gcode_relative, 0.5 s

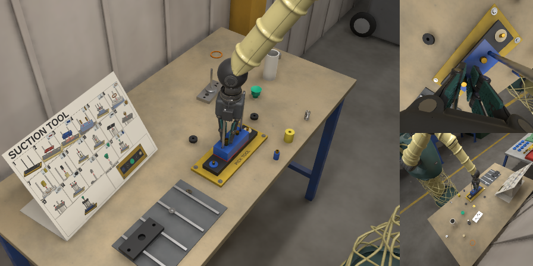R 745 -17 98, 0 4 -100, -99 -13 0, 13. Base. Camera 501 951 1058, 24 -68 -69, -94 -34 1

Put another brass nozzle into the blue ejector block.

G91 G1 X-0.2 Y-0.1 Z-8.5 A0.0 B0.0 C0.0 S9.1
